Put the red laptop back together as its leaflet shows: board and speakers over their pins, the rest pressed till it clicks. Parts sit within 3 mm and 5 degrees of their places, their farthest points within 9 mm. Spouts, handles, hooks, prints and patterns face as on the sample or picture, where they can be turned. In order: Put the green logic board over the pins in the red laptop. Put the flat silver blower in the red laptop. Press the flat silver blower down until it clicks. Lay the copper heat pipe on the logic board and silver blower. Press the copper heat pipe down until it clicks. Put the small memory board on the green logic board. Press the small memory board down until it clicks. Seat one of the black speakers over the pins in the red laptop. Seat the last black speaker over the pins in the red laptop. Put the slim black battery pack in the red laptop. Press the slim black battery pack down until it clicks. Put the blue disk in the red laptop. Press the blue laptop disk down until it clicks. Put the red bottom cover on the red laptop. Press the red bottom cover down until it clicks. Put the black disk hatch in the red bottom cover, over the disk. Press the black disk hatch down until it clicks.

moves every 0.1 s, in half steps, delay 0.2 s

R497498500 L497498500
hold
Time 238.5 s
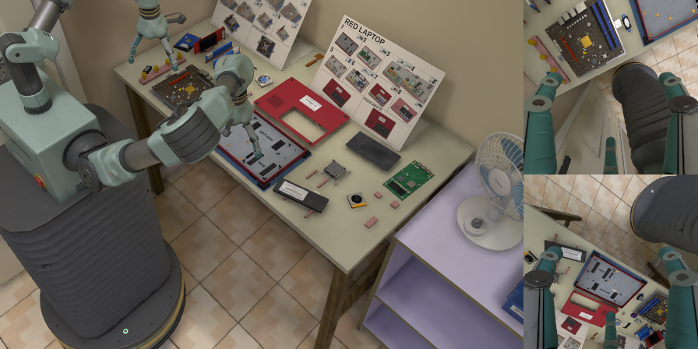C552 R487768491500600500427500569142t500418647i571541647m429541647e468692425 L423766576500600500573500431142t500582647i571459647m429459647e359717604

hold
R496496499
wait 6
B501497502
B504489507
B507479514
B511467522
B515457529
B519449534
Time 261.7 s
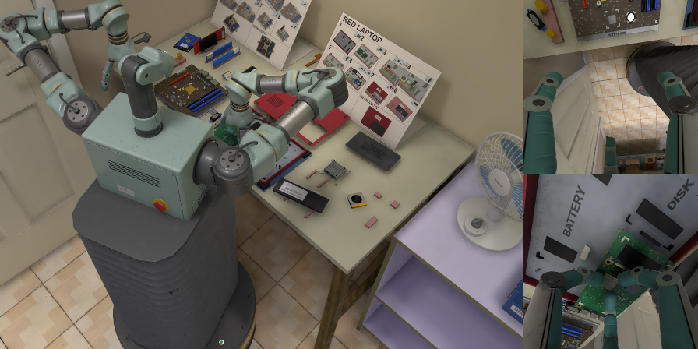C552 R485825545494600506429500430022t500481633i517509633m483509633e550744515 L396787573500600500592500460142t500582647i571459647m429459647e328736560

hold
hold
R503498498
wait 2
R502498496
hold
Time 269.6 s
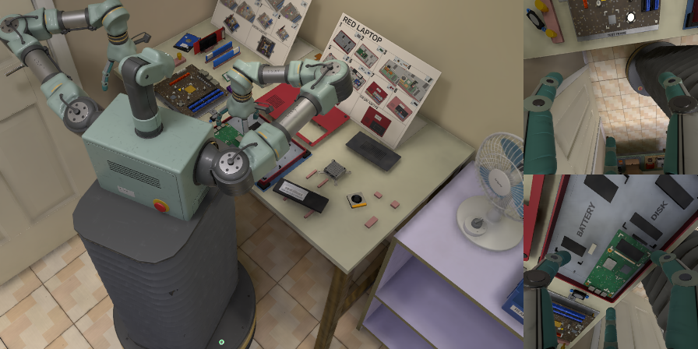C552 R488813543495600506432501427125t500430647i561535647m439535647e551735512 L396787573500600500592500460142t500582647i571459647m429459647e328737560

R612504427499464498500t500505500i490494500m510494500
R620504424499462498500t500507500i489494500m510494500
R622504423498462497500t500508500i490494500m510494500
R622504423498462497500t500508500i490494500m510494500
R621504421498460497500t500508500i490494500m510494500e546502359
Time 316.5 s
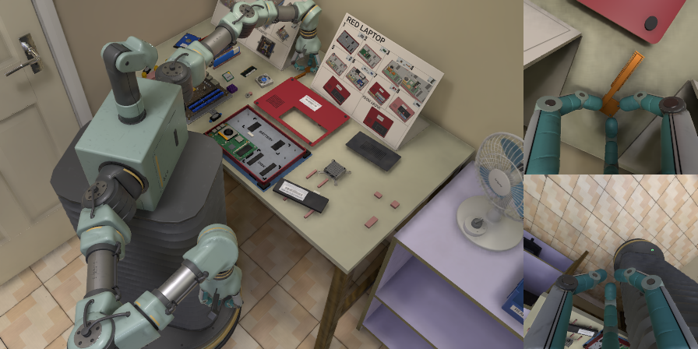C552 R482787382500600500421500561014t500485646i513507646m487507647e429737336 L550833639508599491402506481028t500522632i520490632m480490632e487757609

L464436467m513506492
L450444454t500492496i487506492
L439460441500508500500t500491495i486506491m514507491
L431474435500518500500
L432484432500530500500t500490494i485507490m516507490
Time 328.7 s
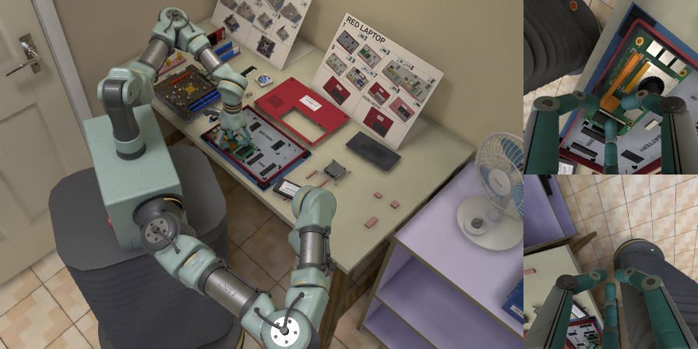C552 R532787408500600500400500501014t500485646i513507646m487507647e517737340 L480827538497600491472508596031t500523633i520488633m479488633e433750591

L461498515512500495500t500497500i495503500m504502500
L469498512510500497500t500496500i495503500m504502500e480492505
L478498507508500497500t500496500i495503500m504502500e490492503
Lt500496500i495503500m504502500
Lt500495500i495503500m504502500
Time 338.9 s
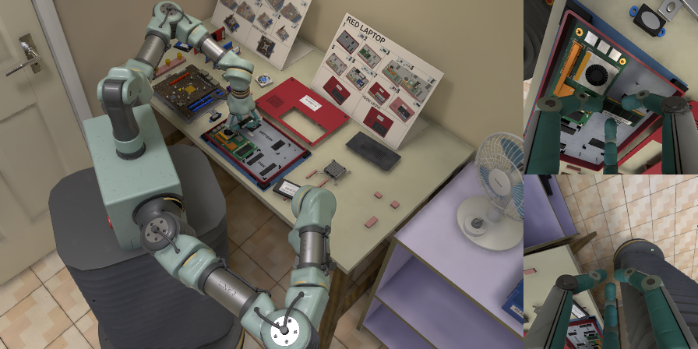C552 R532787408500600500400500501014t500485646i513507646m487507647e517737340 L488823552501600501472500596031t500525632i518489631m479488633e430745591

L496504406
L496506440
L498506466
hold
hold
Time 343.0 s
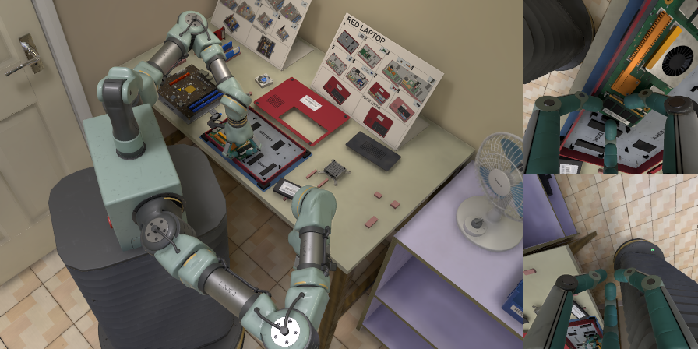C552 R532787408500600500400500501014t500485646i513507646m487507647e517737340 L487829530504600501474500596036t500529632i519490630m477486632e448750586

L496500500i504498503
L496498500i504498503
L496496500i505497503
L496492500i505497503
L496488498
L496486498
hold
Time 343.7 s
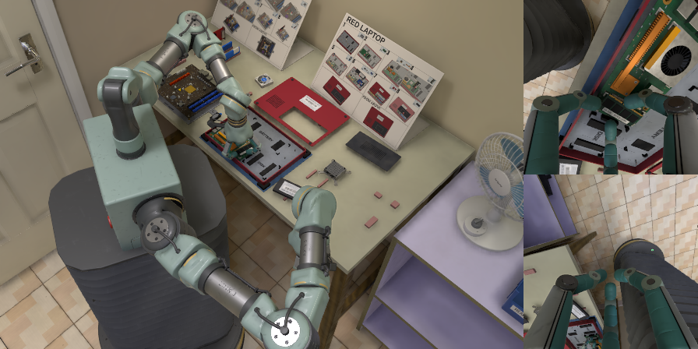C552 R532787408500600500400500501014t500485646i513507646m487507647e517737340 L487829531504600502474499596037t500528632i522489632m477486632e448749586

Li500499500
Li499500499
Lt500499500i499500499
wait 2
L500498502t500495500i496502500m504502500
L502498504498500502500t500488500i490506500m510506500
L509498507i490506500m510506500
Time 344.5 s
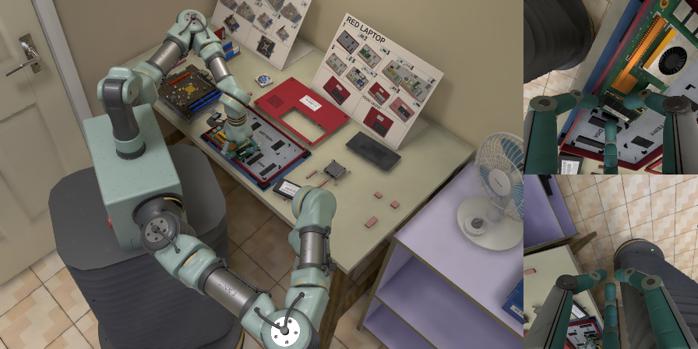C552 R532787408500600500400500501014t500485646i513507646m487507647e517737340 L487827530504600502474499596039t500528632i524487632m477486632e448749586

L513498511498500504500t500499500i498501500m501501500
L515500515498500504500t500499498i495503497m505503497
L517500517498500506500t500500501i497501500m503502500
L513500513t500497501
L509500507t500496501
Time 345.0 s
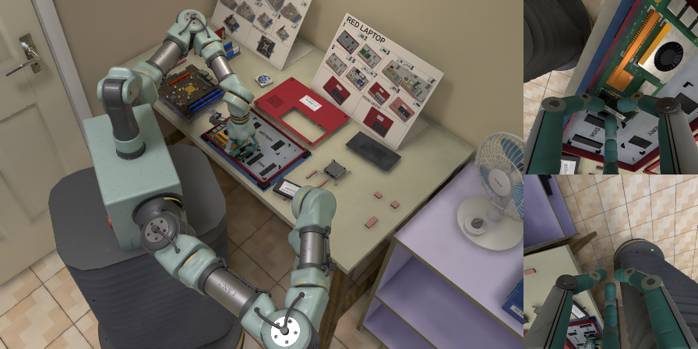C552 R532787408500600500400500501014t500485646i513507646m487507647e517737340 L489827532502600501474500596020t500519632i516491632m484491632e448748586

L502508504t500495497i494503496m506503496
L498516502t500498500i499500500m501500500
L496514500498494500500m499499501
L496508500498488500500
L494502498500482500500
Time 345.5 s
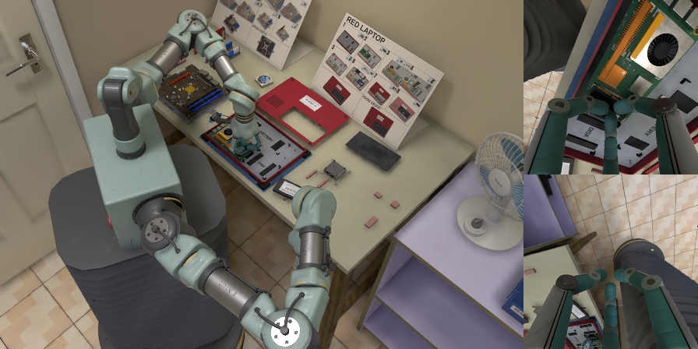C552 R532787408500600500400500501014t500485646i513507646m487507647e517737340 L491829534500600500474500596008t500513631i510494631m490494631e448749586

L494502498500480500500i502499502
Lt500502502m497499502
L496500498i503499502
L496492500
L496484500t500502502
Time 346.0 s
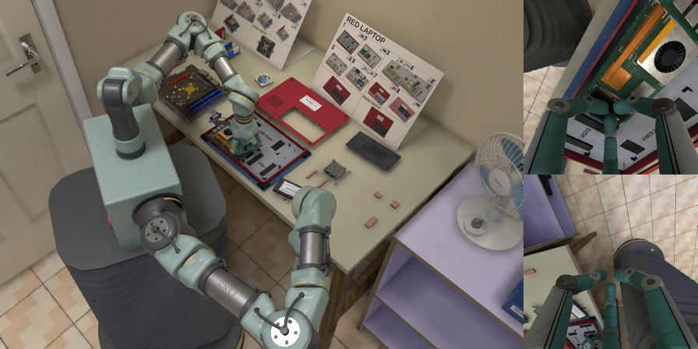C552 R532787408500600500400500501014t500485646i513507646m487507647e517737340 L491829534500600500464500593009t500513632i511494632m489493632e448750586

L496482500
Lt500500499i499500500m500501500
Lm501500499
hold
hold
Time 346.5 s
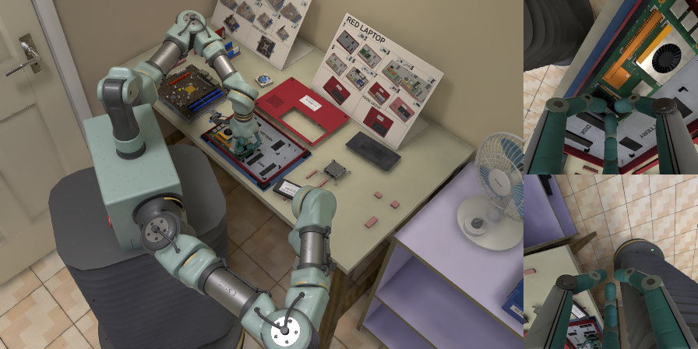C552 R532787408500600500400500501014t500485646i513507646m487507647e517737340 L491827534500600500463500593014t500515633i513493633m487493633e447749586

L498498500500502500500
L500500500500504500500
L500502500500510500500
L500504498500516500500
L500502498500516500500
L500502500500512500500
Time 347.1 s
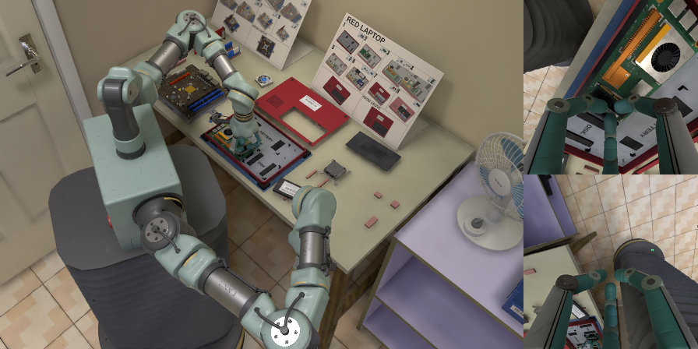C552 R532787408500600500400500501014t500485646i513507646m487507647e517737340 L491827534500600500465500594012t500514632i512493633m488493632e448749586

L498504500e504498498
L498508500e508498495
Le506498498
L498502500
L498500500500498500500
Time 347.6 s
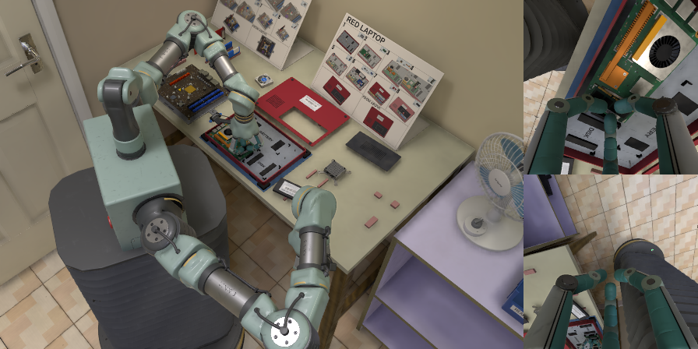C552 R532787408500600500400500501014t500485646i513507646m487507647e517738340 L491829533500600500472500596012t500514632i512493633m488493632e448749586

L496500500500494500500
L496500500500488500500
L496500500500482500500t500500501i501500500
L496500500500478500500
L496500500500476500500
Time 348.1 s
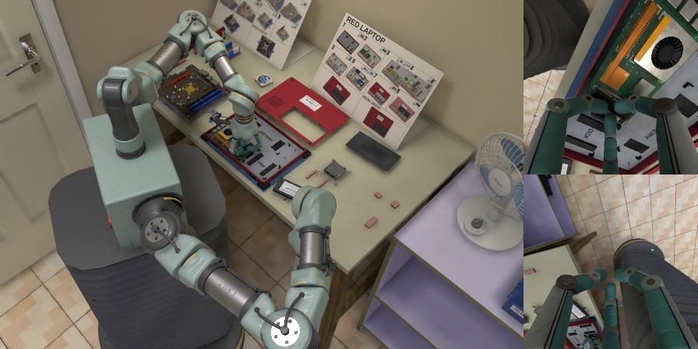C552 R532787408500600500400500501014t500485646i513507646m487507647e517737340 L491829533500600500470500595012t500514632i511493633m488493632e448749586

L496500498500474500500m500501501
L496500498500476500500
L496500498500480500500
L496500500500486500500
hold
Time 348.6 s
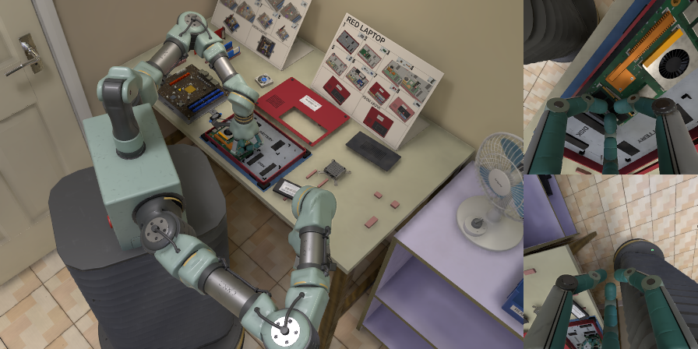C552 R532787408500600500400500501014t500485646i513507646m487507647e517737340 L491829533500600500454500589012t500514632i512493632m488493632e448750586

L496500500500496500500m499500500
hold
hold
Lm499500501
hold
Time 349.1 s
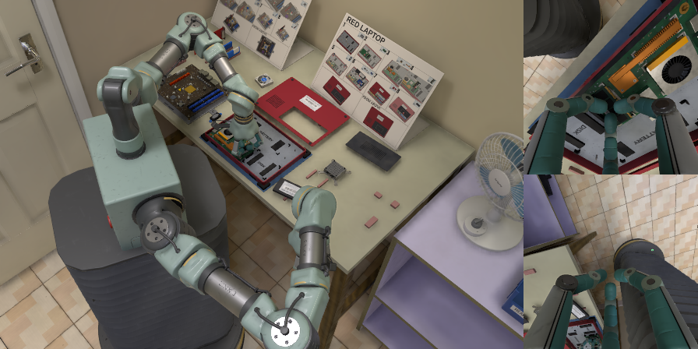C552 R532787408500600500400500501014t500485646i513507646m487507647e517737340 L490829533500600500449500586011t500514632i512493632m488493632e448751586

Lm499500501
Lt500501501
Li500500501
hold
Lt500511502i508495501m491495501
L496498500t500521500i518489500m481489500
L496496500500502500500t500524500i521488499m478488499
L498492500500506500500t500517500i516490499m482490499
L498490500500516500500t500503500i507496499
L498490500500528500500t500497500i498501500m502500500
L496492502500538500500t500495500i495503501m507503501
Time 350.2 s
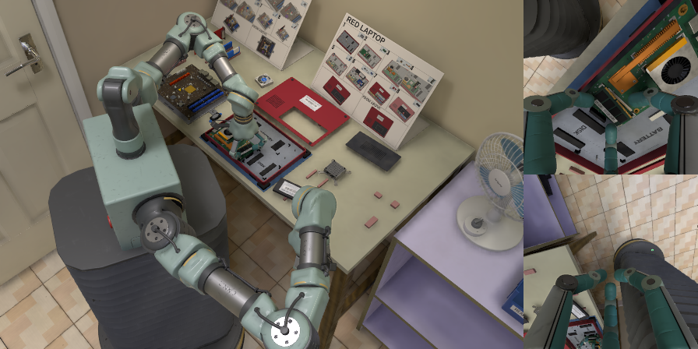C552 R532787408500600500400500501014t500485646i513507646m487507647e517737340 L490829533500600500450500586057t500537633i531482632m468482632e448751586

L496492502500546498500t500496500
L496494502500548498500
L494494502500550500500m502501500
L494496504500550500500
L494496504500550500500e504482496
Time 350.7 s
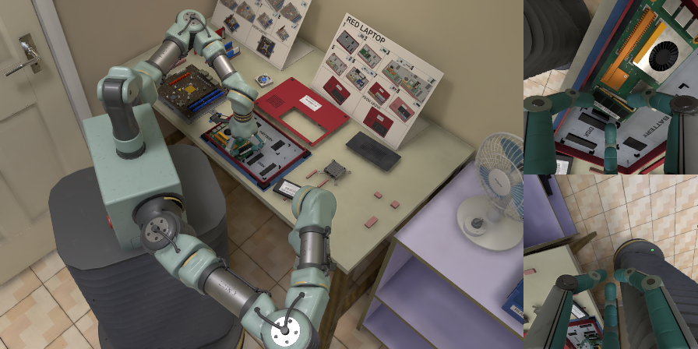C552 R532787408500600500400500501014t500485646i513507646m487507647e517737340 L490827534500600500474500596049t500532633i528483633m471483633e447749586

L494496504500548500500
L496496504500546500500
L494498504500542500500
L496498504500536500500
L496498502500526500500
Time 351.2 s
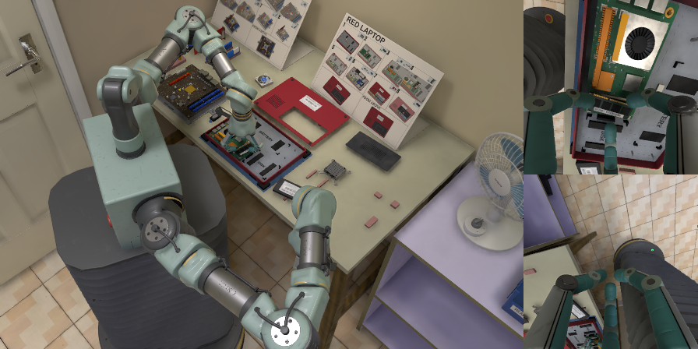C552 R532787408500600500400500501014t500485646i513507646m487507647e517737340 L489827534500600500509500600048t500532633i528484633m472484633e447745586

L496498502500516500500
hold
L496500500
L498504500
L498510500
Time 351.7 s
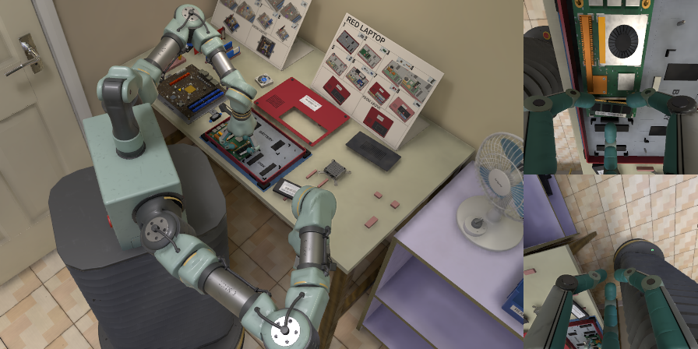C552 R532787408500600500400500501014t500485646i513507646m487507647e517737340 L489827535500600500527500596048t500532633i528484633m472484633e447744586

L498512500
L498510498
L498506498
hold
hold
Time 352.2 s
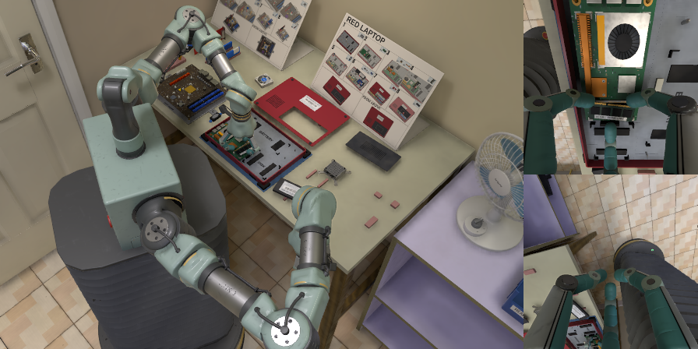C552 R532787408500600500400500501014t500485646i513507646m487507647e517737340 L489829535500600500527500596048t500532633i528484632m472484633e447746586

hold
hold
hold
hold
hold
Lt500493500i493504501m507505500
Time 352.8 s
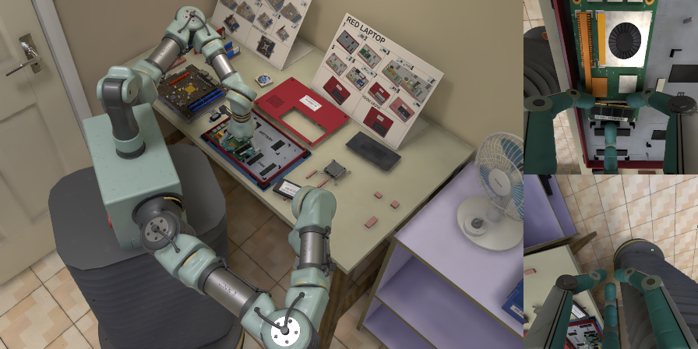C552 R532787408500600500400500501014t500485646i513507646m487507647e517737340 L489829535500600500527500596048t500532633i527484632m472484633e447746586

L500500500t500489500i490506501m511506500
Li490506501m510506500
L500498498t500499499i495503499m500500499
Lt500499498i497501498m503502498
Lt500497497i495502496m506504496
hold
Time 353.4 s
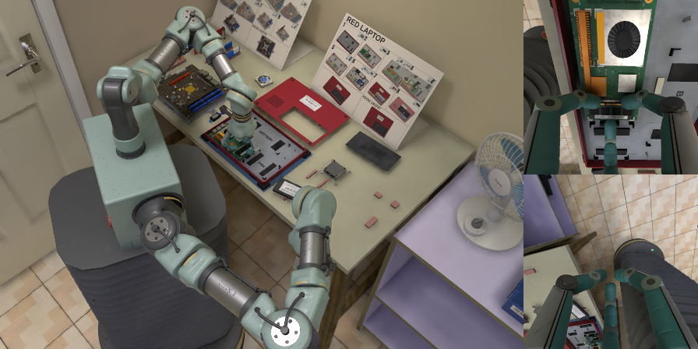C552 R532787408500600500400500501014t500485646i513507646m487507647e517737340 L489829535500600500527500596035t500525634i521489634m477486634e447746586

hold
hold
Li496501498m505503498
L498498500500502500500t500501499i500498499m502501498
Lt500505500i505496500m498499499
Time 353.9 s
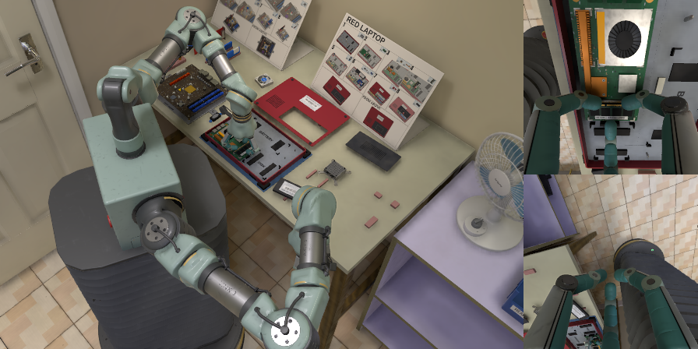C552 R532787408500600500400500501014t500485646i513507646m487507647e517737340 L489829535500600500527500596034t500525632i521490633m476486633e447746586

Lt500506501i506495500m497498499
Lt500505501i506495501
Li503498500
hold
hold
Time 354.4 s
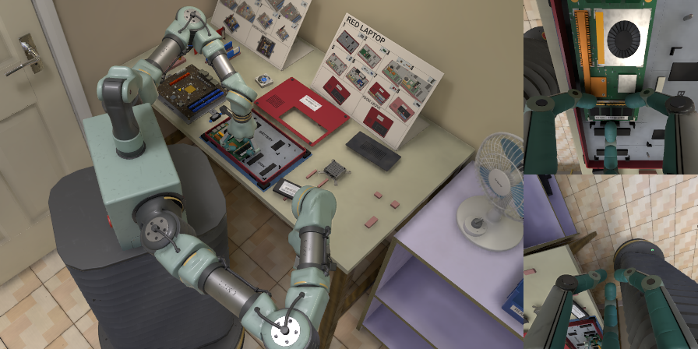C552 R532787408500600500400500501014t500485646i513507646m487507647e517737340 L489829535500600500528500596045t500531633i526485633m474485632e447746586

L496498500
hold
L496496502
hold
L498490500
L498486500
L498484500
L498486500
hold
